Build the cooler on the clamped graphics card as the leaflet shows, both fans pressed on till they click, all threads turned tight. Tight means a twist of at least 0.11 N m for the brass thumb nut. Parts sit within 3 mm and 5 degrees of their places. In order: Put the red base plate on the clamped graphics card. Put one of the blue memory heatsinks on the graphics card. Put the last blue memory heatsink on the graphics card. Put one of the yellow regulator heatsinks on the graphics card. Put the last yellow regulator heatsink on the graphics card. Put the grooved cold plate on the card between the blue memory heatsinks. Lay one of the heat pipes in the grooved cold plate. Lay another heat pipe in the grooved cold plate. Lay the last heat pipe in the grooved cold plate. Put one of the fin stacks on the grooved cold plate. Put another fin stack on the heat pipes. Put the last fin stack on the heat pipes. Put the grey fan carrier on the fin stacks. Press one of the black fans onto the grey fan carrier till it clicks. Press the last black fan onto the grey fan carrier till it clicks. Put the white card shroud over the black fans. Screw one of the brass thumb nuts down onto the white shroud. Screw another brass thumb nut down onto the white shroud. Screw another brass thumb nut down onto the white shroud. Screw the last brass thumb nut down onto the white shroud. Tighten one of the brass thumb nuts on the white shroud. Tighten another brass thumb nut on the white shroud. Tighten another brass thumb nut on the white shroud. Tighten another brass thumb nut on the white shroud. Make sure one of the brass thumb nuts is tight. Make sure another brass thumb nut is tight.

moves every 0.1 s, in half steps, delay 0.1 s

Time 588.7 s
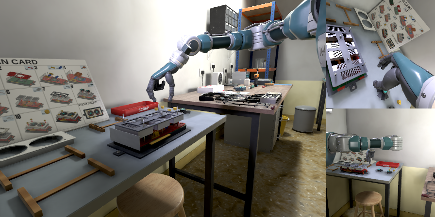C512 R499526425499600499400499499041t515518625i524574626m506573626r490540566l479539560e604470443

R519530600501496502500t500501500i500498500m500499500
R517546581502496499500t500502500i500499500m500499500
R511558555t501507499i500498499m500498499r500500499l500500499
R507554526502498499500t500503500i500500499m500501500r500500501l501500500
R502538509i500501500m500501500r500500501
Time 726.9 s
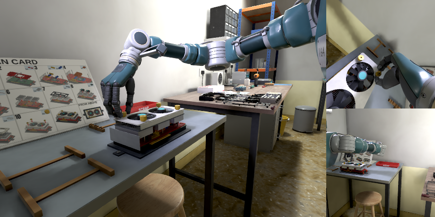C512 R471527373499600499453499412027t514526624i523568625m506568625r490540566l478539559e554488429

Rt501505500i500495500m500496500
hold
R502500499i500495500m500496500
Rt500504500i500495500m500496500
Ri500495500m500496500
R502500496500504497500t500504500i500495500m500495500
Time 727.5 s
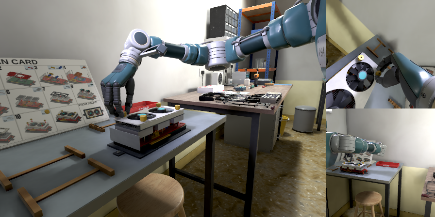C512 R471527373499600500453499412014t515532624i523560626m506562625r490540566l478539559e554488429

R502500496500524497500t500499500i500499500m500495500e511492509
R500500497500548500500t500505499i500497499m500499500
R502498499501570502500t502517494i499492497m499495497r500501498l500500498
R502498496501576502500t504527490i498488495m499491495r500500497l501500497
R500498494500554500500t505526490i498488495m499490495r500500497
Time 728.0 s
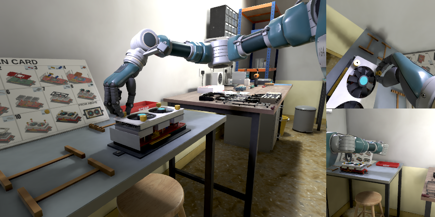C512 R472527373500600500421500438009t513534624i524558625m506559625r490540564l479539558e559486433

R499496496498524501500t505526489i497486495m500488494r500500497l501501498
Rt506528488i497487495m500487494r500500497l500500498
Rr500500497l500500498
Rr500500497l500500498
R499498496500510500500r500500497l500501498
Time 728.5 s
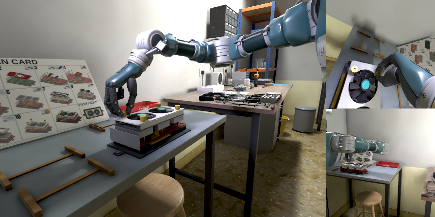C512 R472527373499600499415499447008t514535624i524556625m507559625r491540560l479540554e559486433

R499498496500528500500
R499498496500548500500r500501498l500501498
R499498496500562500500e490494495
R499498496500568500500
R499498498500570500500t510527488r499501499l500501499
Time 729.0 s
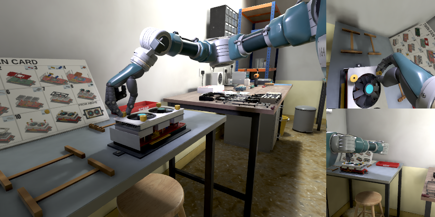C512 R472527373499600499401499485007t511535624i524555625m507559625r491541557l478541552e558485432

R499498498500558500500
R499496498502532499500
Ri497489495r500502499
hold
R499498498500500500500t510526488
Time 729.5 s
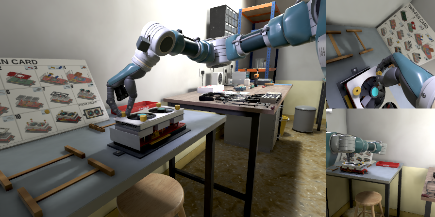C512 R472527373499600500401499510007t513535624i523556625m507559625r490543556l478542551e555486430

hold
R500496497500504500500t510528488m498487493
R500498497500522500500
R499498498502542499500
R499498498502560499500t505527488i498486494e461502470
